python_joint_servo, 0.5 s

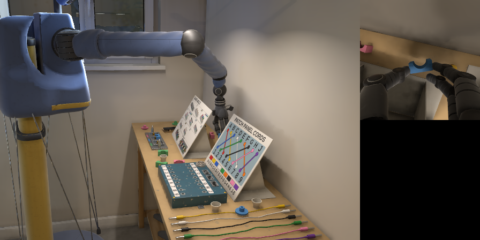R joints 96 42 -119 87 -61 1 -129, 864 -356 955, 10 1 -99, -9 -100 -2, 44, tips 0 -34 176, 15 38 178, -15 27 176. Torso joints 855. Base. Camera -225 -1920 1566, 45 85 -27, 89 -46 2
arm.servo_j([1.677, 0.738, -2.074, 1.524, -1.062, 0.024, -2.258])
arm.gripper.move(0.044)
arm.move_thumb(0.000, -0.034, 0.176)
arm.move_index(0.015, 0.038, 0.178)
arm.move_middle(-0.015, 0.027, 0.176)
torso.move(0.855)
base.move(0.000, 0.000, 0.000)

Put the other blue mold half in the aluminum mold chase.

arm.servo_j([1.818, 0.777, -2.027, 1.667, -1.167, 0.033, -2.108])
arm.gripper.move(0.029)
arm.move_thumb(0.000, -0.027, 0.174)
arm.move_index(0.015, 0.025, 0.176)
arm.move_middle(-0.015, 0.026, 0.176)
